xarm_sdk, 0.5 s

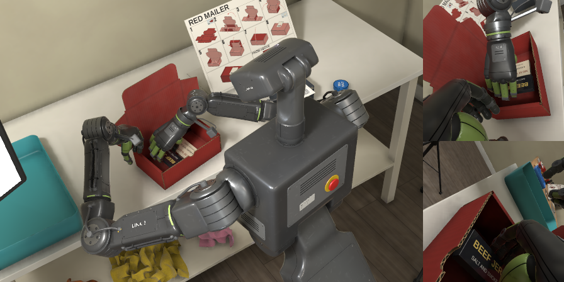R 537 44 49, 34 5 -94, -3 100 4, 39, tips 14 19 124, 20 73 126, 3 73 125, -13 69 121, -28 68 109. L 507 172 162, 0 0 -100, -46 89 0, 34, tips 15 -22 125, 21 -71 125, 4 -71 125, -13 -72 121, -27 -74 109. Base. Camera -654 700 1391, 59 -41 -69, -64 -76 -9
right.set_servo_cartesian([536.9, 44.0, 49.0, 177.4, 19.7, -179.3])
right.set_gripper_position(348)
right.move_thumb(14.0, 18.7, 124.3)
right.move_index(20.4, 72.9, 125.5)
right.move_middle(3.4, 73.2, 125.2)
right.move_ring(-12.6, 68.8, 121.5)
right.move_little(-27.7, 68.1, 109.4)
left.set_servo_cartesian([506.9, 171.7, 162.2, -179.7, 0.1, -152.6])
left.set_gripper_position(301)
left.move_thumb(15.2, -22.3, 124.7)
left.move_index(21.2, -71.2, 125.3)
left.move_middle(3.7, -71.5, 125.4)
left.move_ring(-12.8, -71.6, 121.3)
left.move_little(-27.3, -73.6, 109.4)
base.move(0.0, 0.0, 0.0)

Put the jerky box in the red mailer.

right.set_servo_cartesian([536.1, 44.2, 20.2, 177.4, 19.8, -179.3])
right.set_gripper_position(220)
right.move_thumb(14.0, 25.7, 123.3)
right.move_index(20.4, 68.9, 124.5)
right.move_middle(3.4, 71.2, 124.3)
right.move_ring(-12.6, 67.8, 121.5)
right.move_little(-27.7, 68.0, 109.3)
left.set_servo_cartesian([506.8, 171.8, 162.2, -179.8, 0.2, -152.6])
left.set_gripper_position(297)
left.move_index(21.1, -70.9, 125.2)
